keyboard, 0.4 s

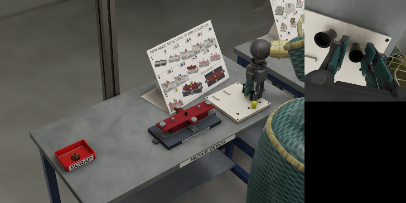R 456 1159 1588, 1 100 0, 59 0 -81, 38. Base. Camera 1211, 0 60 80, 100 0 0

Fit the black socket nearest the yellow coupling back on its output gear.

> f4
